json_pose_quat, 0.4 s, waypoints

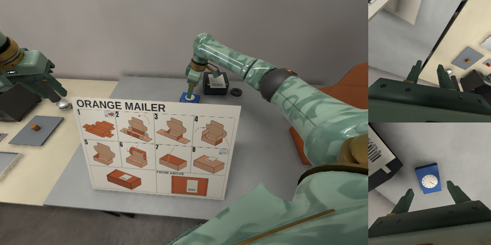R 637 -343 67, 12 12 -98, -68 73 0, 84. L 646 133 233, 23 -9 -97, 34 94 -1, 40. Base. Camera 169 -38 501, 55 -31 -77, -49 -87 0
{"right": {"position": [0.637, -0.343, 0.067], "rotation": [0.081, -0.367, 0.926, 0.035], "gripper": 0.084}, "left": {"position": [0.646, 0.133, 0.233], "rotation": [0.125, 0.170, 0.977, -0.025], "gripper": 0.040}, "base": [0.000, 0.000, 0.000]}

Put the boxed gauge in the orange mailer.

{"right": {"position": [0.639, -0.339, 0.034], "gripper": 0.081}, "left": {"position": [0.646, 0.132, 0.233]}}
